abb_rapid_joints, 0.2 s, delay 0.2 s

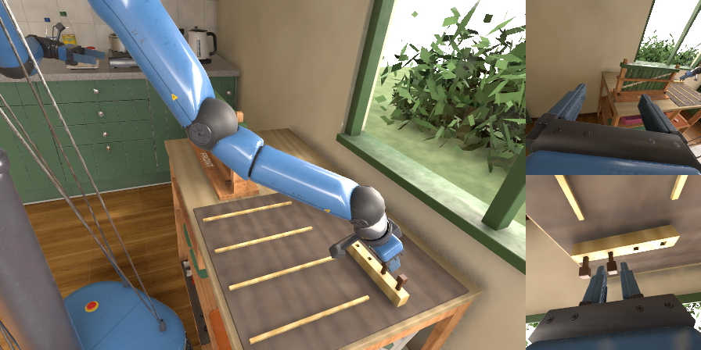R joints 79 30 48 27 -52 -51, 271 -803 82, 44 -37 -82, 65 76 0, 26. L joints 50 25 71 83 -107 94, 527 418 319, 54 -83 -14, -84 -55 0, 94. Torso joints 804. Base. Camera -319 -737 589, 78 35 -52, 45 -89 7
T_ROB_R: MoveAbsJ [79.4,29.7,47.6,27.1,-52.2,-51.0], vmax, fine, tool0;
T_ROB_R: g_MoveTo 26.4;
T_ROB_L: MoveAbsJ [49.8,25.1,70.9,83.2,-107.4,93.8], vmax, fine, tool0;
T_ROB_L: g_MoveTo 94.0;
Set_torso [803.7];
Set_base [0.0,0.0,0.0];

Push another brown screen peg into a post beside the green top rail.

T_ROB_R: MoveAbsJ [79.5,29.7,47.5,27.1,-52.2,-51.1], vmax, fine, tool0;
T_ROB_R: g_MoveTo 0.4;
Set_base [0.0,0.1,0.0];
